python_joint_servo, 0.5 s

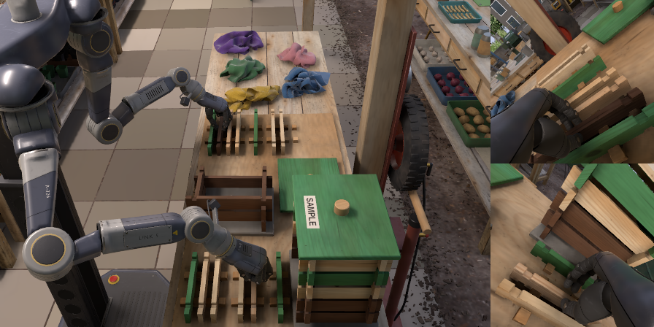R joints 66 58 -99 83 39 -43 32, 553 -306 73, 4 0 -100, 100 2 4, 15, tips 15 32 125, 24 62 125, 7 62 125, -10 40 66, -21 39 60. L joints 50 -2 -8 101 28 -68 -43, 412 371 57, 9 0 -100, -100 -2 -9, 9, tips 15 -35 125, 24 -58 126, 6 -59 125, -10 -40 66, -21 -39 59. Torso joints 722. Base. Camera 597 -1029 1025, -5 77 -63, 100 4 -3
right.servo_j([1.160, 1.013, -1.733, 1.456, 0.672, -0.758, 0.556])
right.gripper.move(0.015)
right.move_thumb(0.015, 0.032, 0.125)
right.move_index(0.024, 0.062, 0.125)
right.move_middle(0.007, 0.062, 0.125)
right.move_ring(-0.010, 0.040, 0.066)
right.move_little(-0.021, 0.039, 0.060)
left.servo_j([0.865, -0.028, -0.142, 1.769, 0.486, -1.182, -0.759])
left.gripper.move(0.009)
left.move_thumb(0.015, -0.035, 0.125)
left.move_index(0.024, -0.058, 0.126)
left.move_middle(0.006, -0.059, 0.125)
left.move_ring(-0.010, -0.040, 0.066)
left.move_little(-0.021, -0.039, 0.059)
torso.move(0.722)
base.move(0.000, 0.000, 0.000)

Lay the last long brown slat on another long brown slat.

right.move_thumb(0.015, 0.031, 0.125)
right.move_ring(-0.010, 0.040, 0.065)
left.servo_j([0.798, 0.044, -0.188, 1.936, 0.484, -1.412, -0.690])
left.gripper.move(0.000)
left.move_thumb(0.016, -0.045, 0.121)
left.move_index(0.023, -0.053, 0.124)
left.move_middle(0.006, -0.054, 0.123)
left.move_ring(-0.010, -0.040, 0.060)
left.move_little(-0.020, -0.040, 0.055)
